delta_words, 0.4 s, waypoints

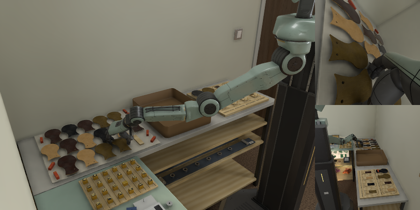R -223 850 1240, 5 92 38, -97 -4 22, 80, tips 19 8 149, 30 109 150, 8 106 150, -13 49 73. Base. Camera 879, -1 45 89, 100 2 0

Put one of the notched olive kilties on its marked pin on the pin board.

R up 10 tipaway 0 close 2t500500500i500497500m500500500r500501500 B500500500
